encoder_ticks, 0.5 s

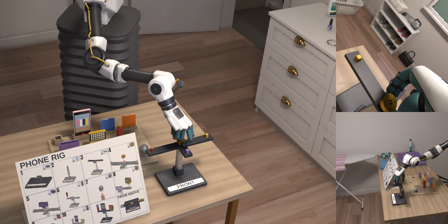R joints 17 49 74 35 -61 19, 476 -618 189, -1 -1 -100, 88 -48 -1, 36, tips 15 21 124, 24 72 125, 6 72 125, -10 41 64, -22 40 58. Torso joints 454. Base. Camera 659 -2100 1373, -13 80 -58, 98 20 5
2236,2604,2888,2442,1358,2263,36,15,21,124,24,72,125,6,72,125,-10,41,64,-22,40,58,454,0,0,2048

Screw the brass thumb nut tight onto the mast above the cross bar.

2387,2635,2677,2800,1287,1582,36,15,21,124,24,72,125,6,72,125,-10,41,66,-22,40,59,454,0,0,2048
